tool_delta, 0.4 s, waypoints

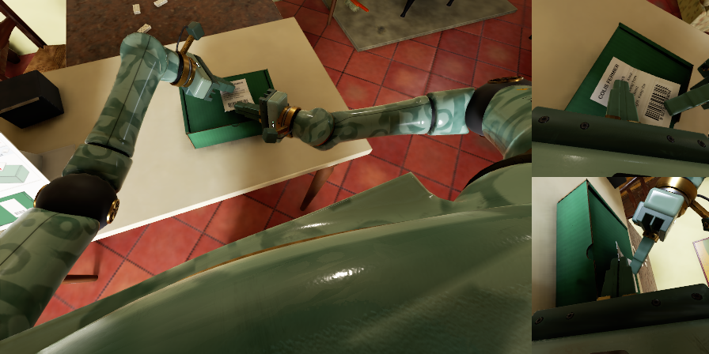R -63 454 376, -86 22 46, -8 -95 30, 0. L -97 458 447, 63 70 34, 51 -5 -86, 0. Base. Camera 548, 0 92 38, 100 0 0

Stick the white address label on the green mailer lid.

R507503492499500501513 L497500502500499500501 B500500500
